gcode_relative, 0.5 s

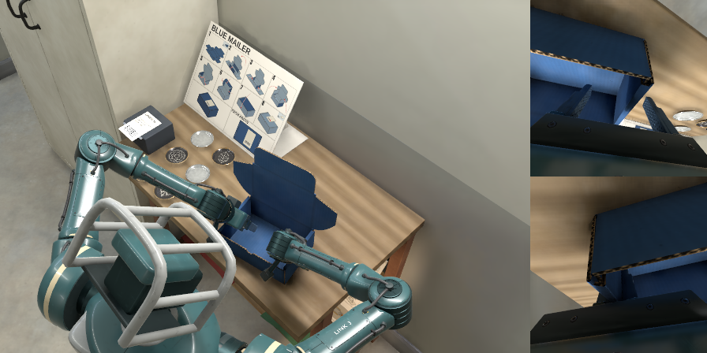R 495 -86 32, 50 -3 -87, 9 100 1, 11. L 502 114 54, 49 -4 -87, 7 100 -1, 91. Base. Camera -268 -408 1340, 56 32 -76, 49 -87 0

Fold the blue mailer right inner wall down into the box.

T1 G91 G1 X-0.3 Y-7.3 Z0.4 A0.0 B0.0 C0.0 S0.0
T2 G91 G1 X-4.7 Y0.6 Z39.9 A1.5 B16.0 C0.2 S93.8
